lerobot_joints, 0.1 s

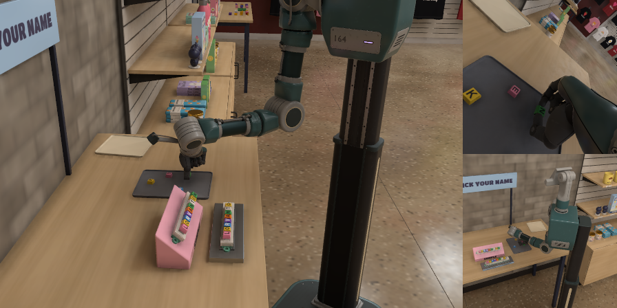R joints 3 0 23 90 -39 -113 113, 305 -383 14, -6 -5 -100, -82 -56 7, 5, tips 18 32 107, 18 60 108, 6 43 65, -10 41 58, -21 40 52. Torso joints 861. Base. Camera 1329 456 678, -76 -51 -41, -56 83 2
{"j1.pos": 3.2, "j2.pos": 0.3, "j3.pos": 23.3, "j4.pos": 90.3, "j5.pos": -38.5, "j6.pos": -112.9, "j7.pos": 113.3, "grip.pos": 5, "thumb_x.pos": 18.0, "thumb_y.pos": 31.8, "thumb_z.pos": 106.7, "index_x.pos": 18.2, "index_y.pos": 60.4, "index_z.pos": 108.1, "middle_x.pos": 6.1, "middle_y.pos": 43.2, "middle_z.pos": 64.7, "ring_x.pos": -9.6, "ring_y.pos": 40.9, "ring_z.pos": 57.6, "little_x.pos": -21.4, "little_y.pos": 40.2, "little_z.pos": 52.2, "t1.pos": 860.6, "forward.pos": 0.0, "left.pos": 0.0, "turn_left.pos": 0.0}

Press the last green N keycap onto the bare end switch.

{"j1.pos": 3.3, "j2.pos": -0.1, "j3.pos": 23.2, "j4.pos": 90.0, "j5.pos": -38.7, "j6.pos": -112.8, "j7.pos": 113.7, "grip.pos": 0, "thumb_x.pos": 18.0, "thumb_y.pos": 37.8, "thumb_z.pos": 103.2, "index_x.pos": 19.3, "index_y.pos": 53.7, "index_z.pos": 104.7, "middle_x.pos": 6.1, "middle_y.pos": 44.2, "middle_z.pos": 63.4, "ring_x.pos": -10.6, "ring_y.pos": 41.8, "ring_z.pos": 55.9, "little_x.pos": -21.1, "little_y.pos": 40.5, "little_z.pos": 51.4, "t1.pos": 860.7, "forward.pos": 0.0, "left.pos": 0.0, "turn_left.pos": 0.0}
